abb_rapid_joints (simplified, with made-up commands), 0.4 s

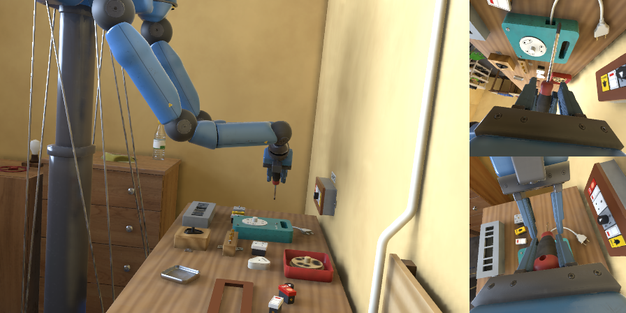R joints -25 29 67 38 -78 113, 560 153 203, 0 67 -75, 100 0 0, 33. L joints 15 24 72 44 -105 -97, 561 191 193, 0 -70 -71, 100 0 0, 44. Torso joints 830. Base. Camera 576 -1520 489, -10 99 -14, 99 11 9
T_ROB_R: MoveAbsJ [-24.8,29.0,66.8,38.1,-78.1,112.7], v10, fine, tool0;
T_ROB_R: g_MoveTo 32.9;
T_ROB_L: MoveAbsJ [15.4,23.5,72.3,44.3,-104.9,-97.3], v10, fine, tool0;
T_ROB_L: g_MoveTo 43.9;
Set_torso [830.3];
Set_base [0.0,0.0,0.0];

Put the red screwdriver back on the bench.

T_ROB_R: MoveAbsJ [-24.8,28.9,66.9,38.1,-78.2,112.7], v10, fine, tool0;
T_ROB_R: g_MoveTo 0.0;
T_ROB_L: MoveAbsJ [14.0,22.8,71.0,44.1,-102.3,-97.6], v50, fine, tool0;
Set_base [0.1,0.1,0.0];
